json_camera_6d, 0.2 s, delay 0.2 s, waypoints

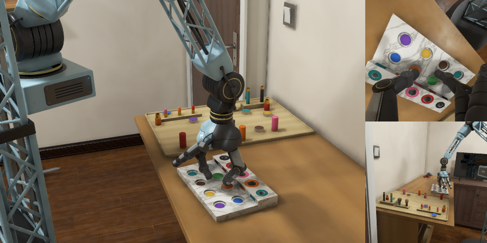R 99 152 1226, -1 90 44, -81 -26 52, 36, tips 0 -28 173, 30 125 157, 0 31 178, -30 121 160. Camera 690, -4 -91 -41
{"arm": {"position": [0.099, 0.152, 1.226], "rotation": [-0.584, 0.355, -0.730, -0.811, -0.264, 0.521], "gripper": 0.036, "thumb": [0.000, -0.028, 0.173], "index": [0.030, 0.125, 0.157], "middle": [0.000, 0.031, 0.178], "ring": [-0.030, 0.121, 0.160]}}

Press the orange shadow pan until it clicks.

{"arm": {"position": [0.097, 0.160, 1.232], "rotation": [-0.585, 0.357, -0.728, -0.811, -0.288, 0.510], "gripper": 0.046, "thumb": [0.000, -0.039, 0.178], "index": [0.030, 0.125, 0.157], "middle": [0.000, 0.030, 0.178], "ring": [-0.030, 0.124, 0.157]}}
